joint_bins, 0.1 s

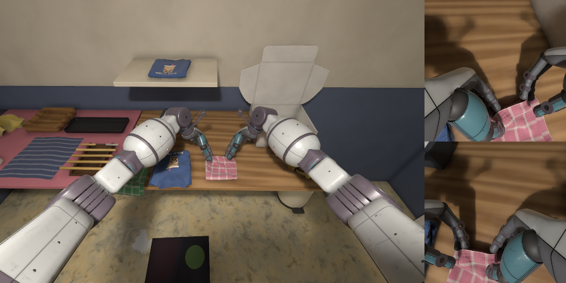R joints 67 22 -48 58 70 -77 38, 797 -83 821, -55 52 -66, 78 3 -62, 23, tips 21 36 153, 30 81 155, 6 79 154. L joints 67 17 -48 60 64 -78 43, 788 13 821, -55 -48 -69, -79 2 62, 22, tips 22 -36 153, 30 -80 156, 6 -78 155. Torso joints 523. Base. Head 0 43. Camera 166 0 1503, 73 0 -68, 0 -100 0

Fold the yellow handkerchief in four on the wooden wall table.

129 127 128 126 128 128 127 50 128 128 128 128 128 128 128 128 128 129 127 128 127 128 128 127 47 128 128 128 128 128 128 128 128 128 128 128 128 128 128 128
